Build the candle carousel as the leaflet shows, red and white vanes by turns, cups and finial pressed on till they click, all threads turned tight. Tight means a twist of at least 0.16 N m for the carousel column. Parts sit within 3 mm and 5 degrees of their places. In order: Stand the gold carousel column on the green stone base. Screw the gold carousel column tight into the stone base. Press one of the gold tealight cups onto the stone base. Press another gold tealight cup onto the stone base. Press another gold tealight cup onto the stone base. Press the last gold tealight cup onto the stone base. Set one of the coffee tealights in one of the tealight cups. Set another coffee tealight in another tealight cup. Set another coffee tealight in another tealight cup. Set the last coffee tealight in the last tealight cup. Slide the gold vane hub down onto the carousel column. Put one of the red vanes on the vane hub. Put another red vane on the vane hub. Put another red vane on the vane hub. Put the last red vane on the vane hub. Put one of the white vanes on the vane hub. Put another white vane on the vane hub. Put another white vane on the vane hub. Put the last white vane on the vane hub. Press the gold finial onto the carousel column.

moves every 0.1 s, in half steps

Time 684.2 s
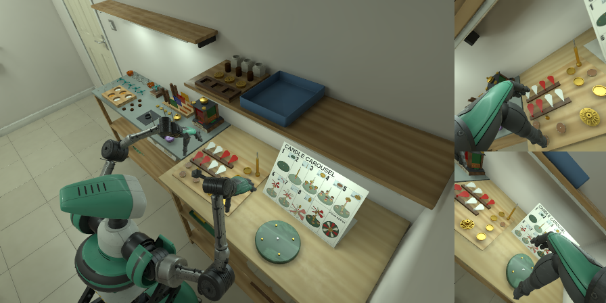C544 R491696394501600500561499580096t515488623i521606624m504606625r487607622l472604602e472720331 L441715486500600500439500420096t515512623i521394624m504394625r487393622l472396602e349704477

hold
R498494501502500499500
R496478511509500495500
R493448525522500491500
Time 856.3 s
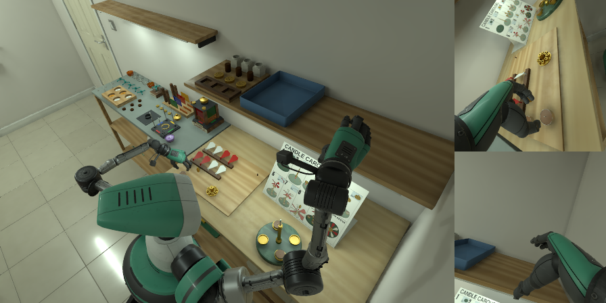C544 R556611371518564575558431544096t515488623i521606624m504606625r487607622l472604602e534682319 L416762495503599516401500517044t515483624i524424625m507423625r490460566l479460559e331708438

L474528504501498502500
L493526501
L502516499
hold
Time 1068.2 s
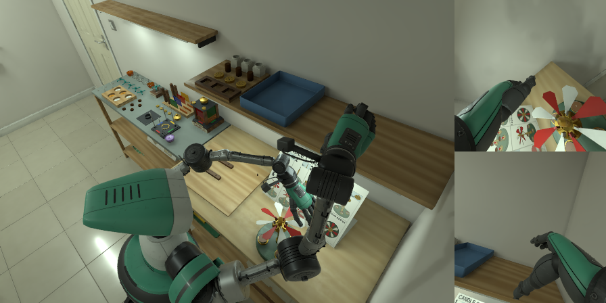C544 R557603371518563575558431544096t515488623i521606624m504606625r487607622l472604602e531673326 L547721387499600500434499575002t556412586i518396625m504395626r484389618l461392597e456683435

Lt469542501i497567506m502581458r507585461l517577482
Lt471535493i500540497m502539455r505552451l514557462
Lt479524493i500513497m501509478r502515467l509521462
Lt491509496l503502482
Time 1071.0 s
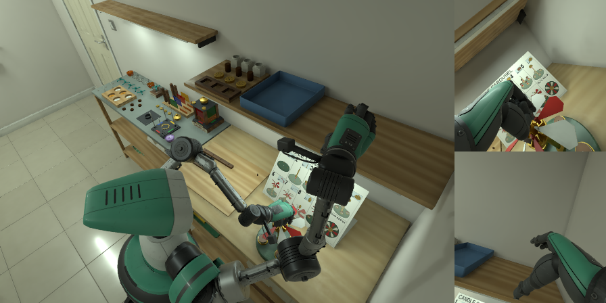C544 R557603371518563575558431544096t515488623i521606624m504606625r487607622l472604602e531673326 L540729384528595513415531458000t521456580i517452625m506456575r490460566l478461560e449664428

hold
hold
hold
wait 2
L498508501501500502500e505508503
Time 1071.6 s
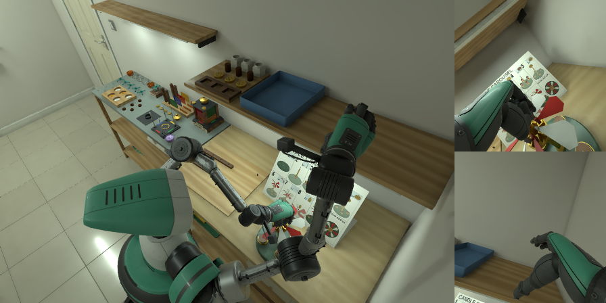C544 R556603371518563575558431544096t515488623i521606624m504606625r487607622l472604602e531673326 L540729384528595513415531458000t521456580i517452625m506456575r490460566l478461560e449664428

L497514503e508516509
L496514501e508518512
L494510502e506518513
Le505516512
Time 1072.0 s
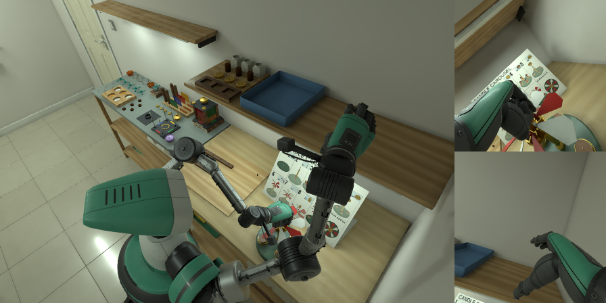C544 R557603371518563575558431544096t515488623i521606624m504606625r487607622l472604602e531673326 L539732385527595514414531458000t521456580i517452625m506456575r490460566l478461560e450667430

L497502503e503516513
L497500503e503516513
L498498504e504514510
Le502508506
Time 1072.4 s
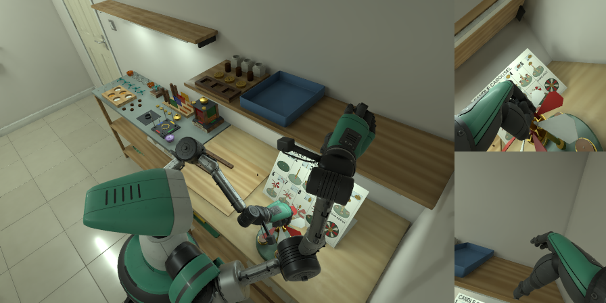C544 R557603371518563575558432544096t515488623i521606624m504606625r487607622l472604602e531673326 L538732386527595514414531459000t521456580i517452625m506456575r490459566l478461560e451671433

hold
hold
hold
hold
hold
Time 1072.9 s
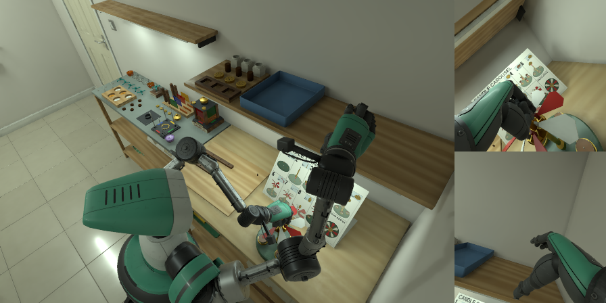C544 R557603371518563575558431544096t515488623i521606624m504606625r487607622l472604602e531673326 L538732386527595514414531458000t521456580i518452625m506456575r490459566l478461560e451671433

hold
L498500501e501504502
L500500503e502510506
Le502510506
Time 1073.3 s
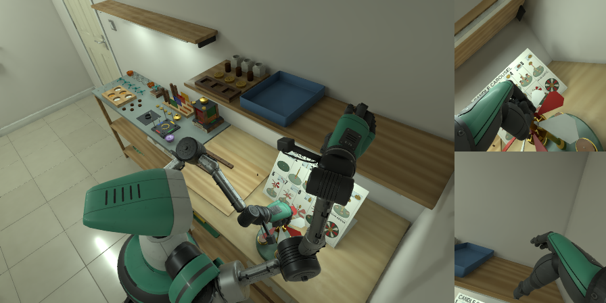C544 R556603371518563575558431544096t515488623i521606624m504606625r487607622l472604602e531673326 L538732386527595514414531458000t521456580i518452625m506456575r490459566l478461560e451672434

hold
hold
hold
hold
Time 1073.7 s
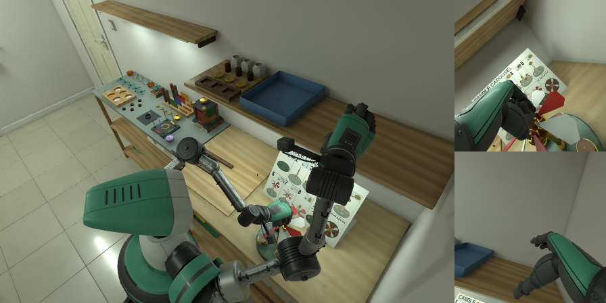C544 R556603371518563575558431544096t515488623i521606624m504606625r487607622l472604602e531673326 L538732386527595514414531458000t521456580i518452625m506456575r490459566l478461560e451672434

hold
hold
L499498498e503508503
L499494498e504514507
L498484501502504499500e503522516
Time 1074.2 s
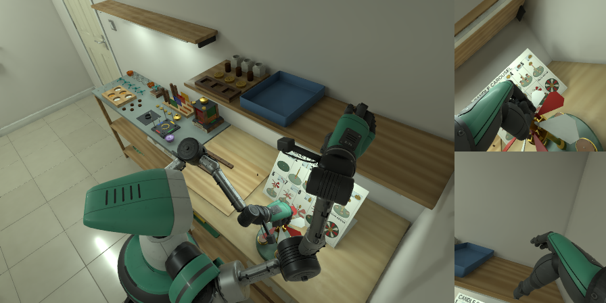C544 R557603371518563575558431544096t515488623i521606624m504606625r487607622l472604602e531673326 L538731386527595514414531459000t521456580i518452625m506456575r490459566l478461560e452674435

L498472507502510499500e495522528
L490468522500526500500e470524563
L481470538500544500500e442516588
L467488545500554500500
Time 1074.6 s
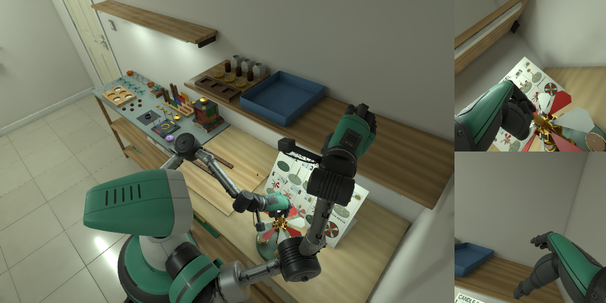C544 R557603371518563575558432544096t515488623i521606624m504606625r487607622l472604602e531673326 L536725391530595507407531480000t521456580i518452625m506456575r490459566l478461560e446678447

L461510540500554500500
L465522530499542498500
L474522522500528500500
L488514511498514501500
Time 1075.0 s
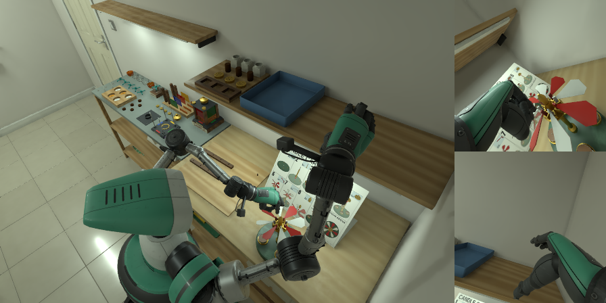C544 R556603371518563575558431544096t515488623i521606624m504606625r487607622l472604602e531673326 L529729397531595499405531506000t521456580i518452625m506456575r490459566l478461560e433684461

hold
L500500500
hold
hold
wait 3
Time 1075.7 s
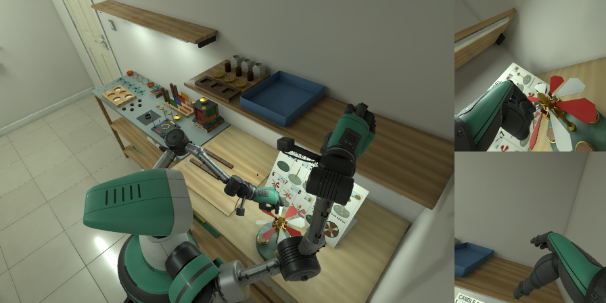C544 R556603371518563575558431544096t515488623i521606624m504606625r487607622l472604602e531673326 L529730397531595498405531506000t521456580i518452625m506456575r490459566l478461560e432684462

L500506497
L500512494
L502512493
L503508495
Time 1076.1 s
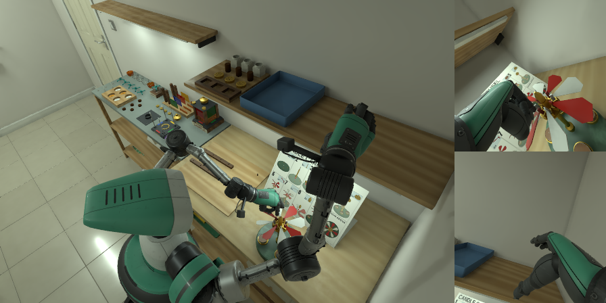C544 R557603371518563575558432544096t515488623i521606624m504606625r487607622l472604602e531673326 L530732396531595498405531506000t521456580i518452625m506456575r490459566l478461560e433685462

L502504496
L499502496
L496500495
L496498495
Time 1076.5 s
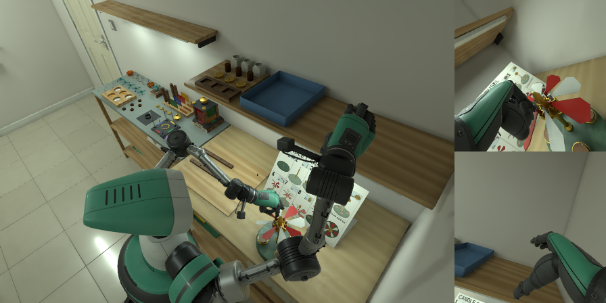C544 R556603371518563575558431544096t515488623i521606624m504606625r487607622l472604602e531673326 L529732395531595498405531506000t521456580i518452625m506456575r490459566l478461560e434686461

hold
hold
hold
hold
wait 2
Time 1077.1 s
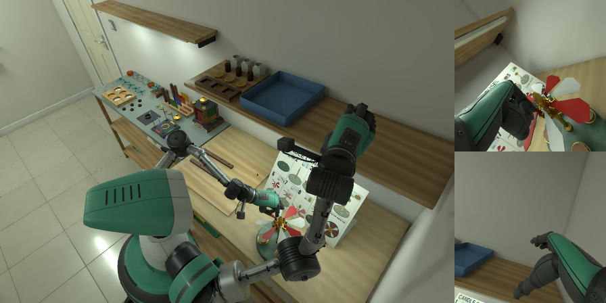C544 R556603371518563575558431544096t515488623i521606624m504606625r487607622l472604602e531673326 L529732395531595498405531506000t521456580i518452625m506456575r490459566l478461560e434686461

L500498500
L501496502
L500488500501498502500
L499482498501492502500e503484492
L497486497500474500500e517480480
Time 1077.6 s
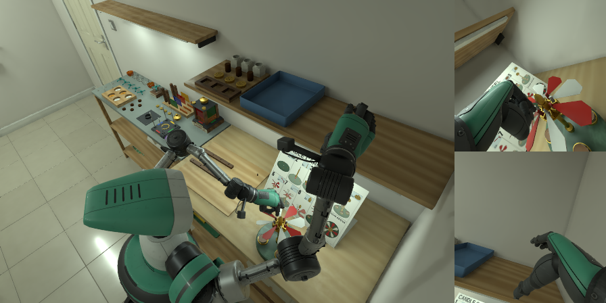C544 R557603371518564575558432544096t515488623i521606624m504606625r487607622l472604602e531673326 L529730395531595499405531504000t521456580i518452625m506456575r490459566l478461560e434684460

L495494494500456500500e532478467
L488498489500446500500e541476456
L485498486500446500500e543474449
L480500486500456500500e537482454
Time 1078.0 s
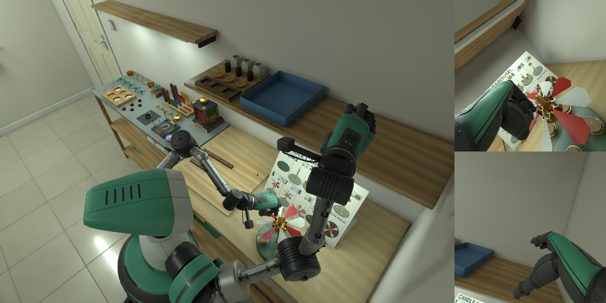C544 R557603371518563575558432544096t515488623i521606624m504606625r487607622l472604602e531673326 L527729394529595509409531471000t521456580i518452625m506456575r490459566l478461560e441679452

L478502487503470500500
L483502493503484500500
hold
hold
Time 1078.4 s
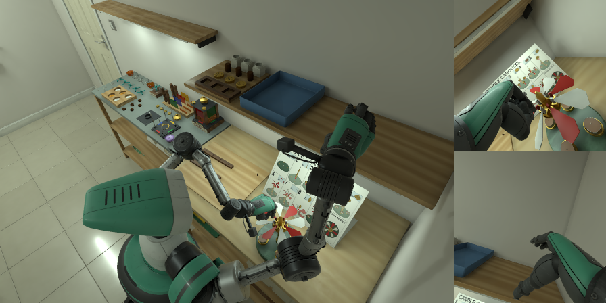C544 R556603371518563575558431544096t515488623i521606624m504606625r487607622l472604602e531673326 L524729392528595514415531458000t521456580i518452625m506456575r490459566l478461560e445678448

hold
hold
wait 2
L502506499497500500500
L503512497
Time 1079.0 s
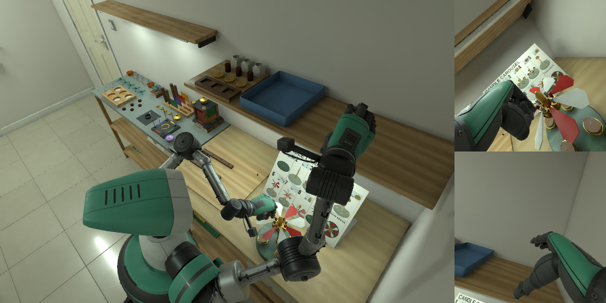C544 R556603371518563575558431544096t515488623i521606624m504606625r487607622l472604602e531673325 L524730392528595514415531458000t521456580i518452625m506456575r490459566l478461560e445678448

L506512498
L506508498
L503504497
hold
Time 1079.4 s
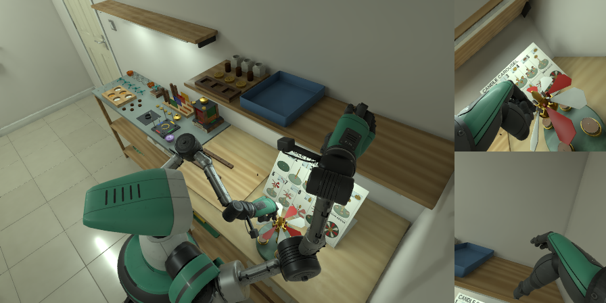C544 R557603371518563575558432544096t515488623i521606624m504606625r487607622l472604602e531673325 L525732391528595513415531458000t521456580i518452625m506456575r490459566l478461560e446679447

L500500497
L502498496
hold
hold
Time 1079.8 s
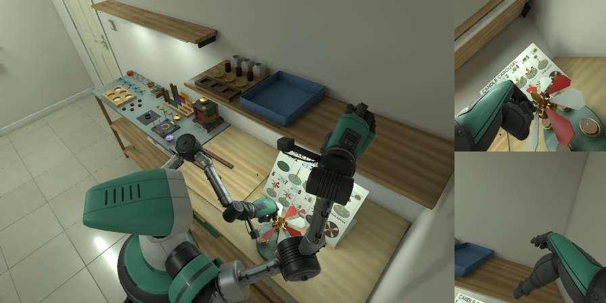C544 R556603371518563575558431544096t515488623i521606624m504606625r487607622l472604602e531673326 L526732391528595513415531458000t521456580i518452625m506456575r490459566l478461560e447679447

hold
hold
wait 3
L498496501
L498486504
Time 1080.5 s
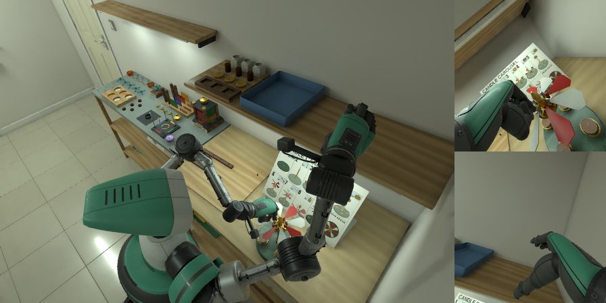C544 R557603371518563575558432544096t515488623i521606624m504606625r487607622l472604602e531673325 L525731391528595513415531458000t521456580i518452625m506456575r490459566l478461560e446679447

L495476510498504501500
L485470532497508505500
L474468555495512510500
L462464578493518517500e416498571
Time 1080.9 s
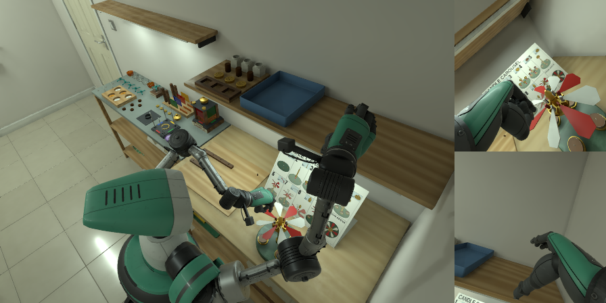C544 R557603371518563575558431544096t515488623i521606624m504606625r487607622l472604602e531673325 L522725399523597509410525463000t521456580i518452625m506456575r490459566l478461560e439678454

L453460592493524522500e398500574
L448458599493528525500
L449460596493530525500
L456466586494526521500
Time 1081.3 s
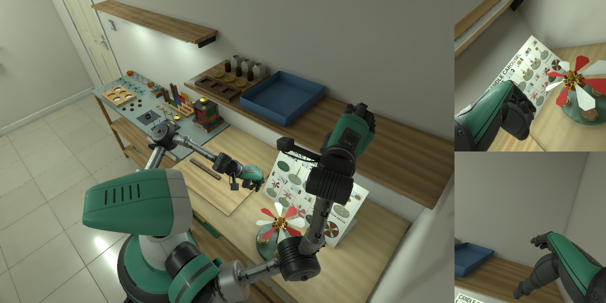C544 R556603371518563575558431544096t515488623i521606624m504606625r487607622l472604602e531673325 L510717419507600500402507482000t521456580i518452625m506456575r490459566l478461560e418680468

L464472574498520515500
L472480556499512511500
L481486538501506507500
L492492518
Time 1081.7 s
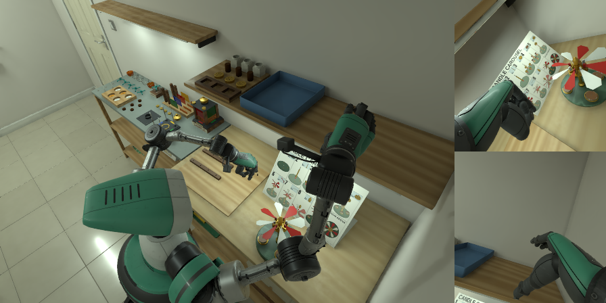C544 R556603371518563575558431544096t515488623i521606624m504606625r487607622l472604602e531673325 L505713430501600499401500490000t521456580i518452625m506456575r490459566l478461560e409683471

hold
L500498500
hold
hold
Lt500500508i499491502m500500504r500501501
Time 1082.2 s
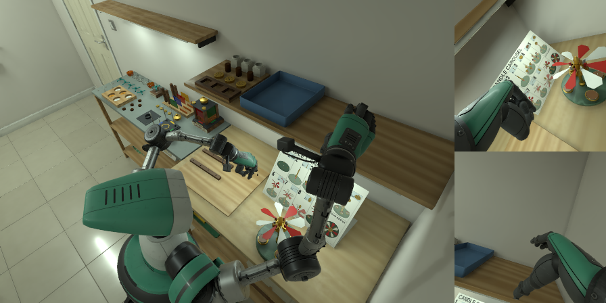C544 R556603371518563575558431544096t515488623i521606624m504606625r487607622l472604602e531673325 L505713430500600500401500489000t521456580i517452625m506456575r490460566l478461560e409683471

L500500500t498508529i499473504m499496522r500502514l500502505
Lt496533542i501460503m498472543r499492538l500499526
Lt495551534i503454498m499449544r497454553l497475546
Lt497546515i503467495m500448527r498438540l493445540
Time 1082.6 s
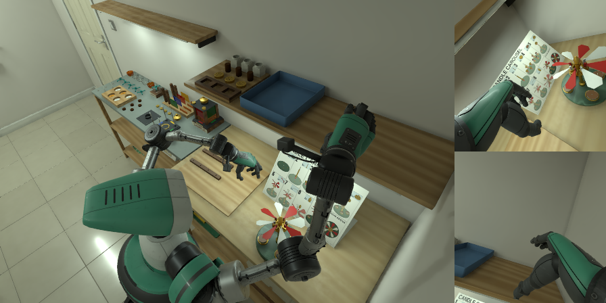C544 R557603371518563575558431544096t515488623i521606624m504606625r487607622l472604602e531673325 L505713430500600500401500489066t516494625i519405627m504421623r488437617l475452599e409683471

Lt498528500i503482496m499463508l493441518
Lt499511498m500482500r500473500l497458497
Lr500487498l500482493
Lr500493499l501492496
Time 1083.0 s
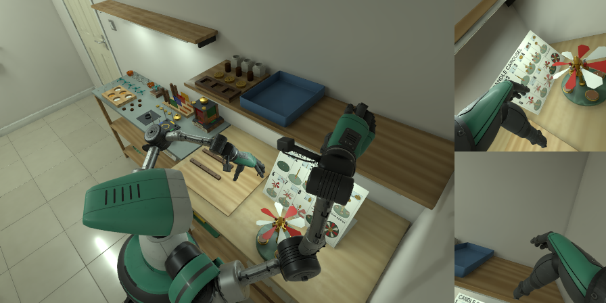C544 R556603371518563575558431544096t515488623i521606624m504606625r487607622l472604602e531673325 L505713430500600500401500489096t515512623i521395624m504394625r488395622l472400604e409683471

hold
hold
hold
hold
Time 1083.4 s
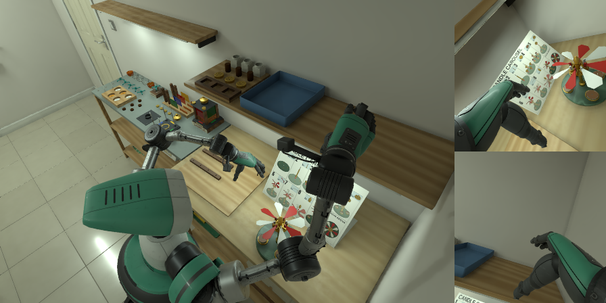C544 R556603371518563575558431544096t515488623i521606624m504606625r487607622l472604602e531673325 L505713430500600500401500489096t515512623i521394624m504394625r488393622l472396603e409683471

hold
hold
hold
hold
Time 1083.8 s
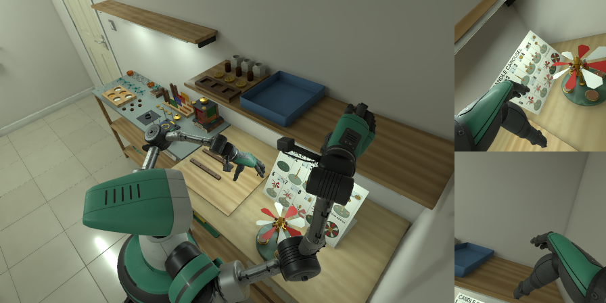C544 R556603371518563575558431544096t515488623i521606624m504606625r487607622l472604602e531673325 L505713430500600500401500489096t515512623i521394624m504394625r488393622l472396603e409683471

done
